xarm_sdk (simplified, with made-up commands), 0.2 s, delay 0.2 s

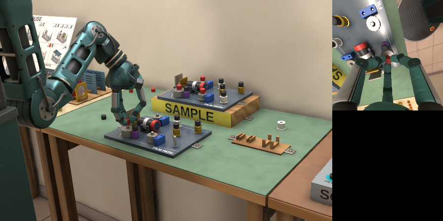R 369 -87 64, 0 0 -100, -40 92 0, 11, tips 0 -13 152, 14 8 152, -10 6 153. Base. Camera -588 -613 480, 86 37 -35, 37 -93 -6
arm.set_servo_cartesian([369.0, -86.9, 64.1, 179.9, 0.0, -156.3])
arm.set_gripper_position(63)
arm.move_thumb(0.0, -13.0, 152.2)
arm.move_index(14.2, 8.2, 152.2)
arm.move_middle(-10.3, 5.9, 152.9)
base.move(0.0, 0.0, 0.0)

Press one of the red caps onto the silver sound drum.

arm.set_servo_cartesian([372.5, -86.0, 61.8, 180.0, 0.0, -156.3])
arm.set_gripper_position(0)
arm.move_thumb(0.0, -6.5, 148.9)
arm.move_index(6.2, 3.2, 148.1)
arm.move_middle(-1.0, 0.6, 147.8)
base.move(0.2, 0.0, 0.0)
